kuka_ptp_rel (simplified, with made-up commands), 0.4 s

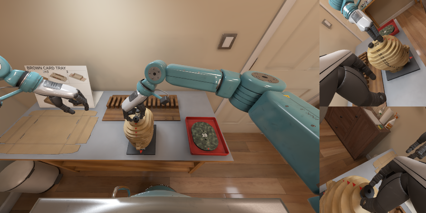R joints 87 8 -86 86 102 -61 -34, 394 104 243, 0 0 -100, -29 96 0, 16, tips 15 25 124, 16 69 126, 7 44 73. L joints 75 81 -64 111 115 -69 -45, 398 324 294, 0 0 -100, -34 94 0, 21, tips 15 -22 124, 15 -72 126, 6 -44 74. Torso joints 369. Base. Head 0 49. Camera 126 0 623, 66 0 -75, 0 -100 0

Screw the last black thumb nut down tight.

R: PTP_REL {A1 -1.04, A2 4.05, A3 0.82, A4 5.34, A5 0.95, A6 -1.55, A7 -2.73}
R: GRIP(15.6)
R: SET_middle({middle_x 0.0, middle_y -0.1, middle_z 1.8})
L: PTP_REL {A1 -0.02, A2 -0.09, A3 -0.02, A4 -0.16, A5 0.00, A6 -0.04, A7 -0.08}
L: GRIP(20.8)
